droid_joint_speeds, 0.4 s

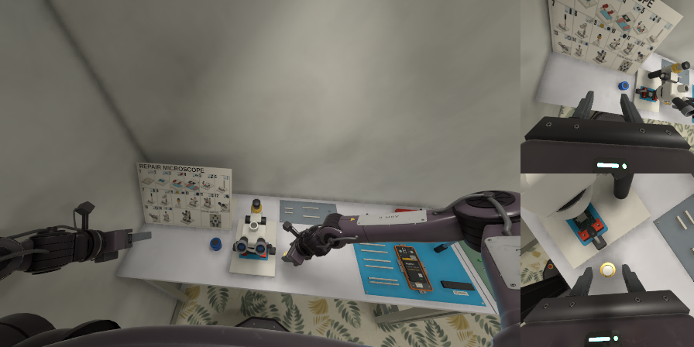R joints 74 34 -126 98 -26 -18 -96, 410 -80 89, 17 29 -94, 87 -50 0, 54. L joints -60 46 52 130 -59 -12 -88, 341 395 286, 52 -18 -83, 11 -95 28, 49. Torso joints 947. Base. Head 5 48. Camera 133 9 836, 67 6 -74, 9 -100 0

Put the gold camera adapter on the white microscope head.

[-0.04, 0.01, 0.03, -0.03, 0.00, 0.00, -0.03, 0.50, 0.00, 0.00, -0.01, 0.01, 0.00, -0.01, 0.00, 0.55, 0.000, 0.000, 0.000, 0.000, 0.00, 0.00]
